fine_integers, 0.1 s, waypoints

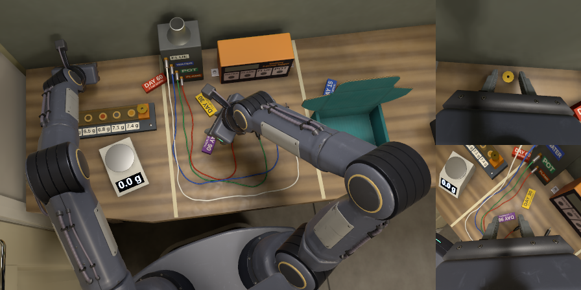R 432 -116 974, 31 29 -91, 69 -73 0, 42. L 742 174 875, 60 -13 -79, -22 -98 0, 46. Base. Camera 109 -14 1965, 26 -9 -96, -32 -95 0
43160,-11558,97355,-27148,-10757,-6005,4169,74170,17350,87482,28905,-3165,9988,4563,0,0,0

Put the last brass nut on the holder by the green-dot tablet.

43157,-11619,97368,-27146,-10756,-6005,4170,74136,17337,85845,28800,-3301,9917,4563,52,6,11
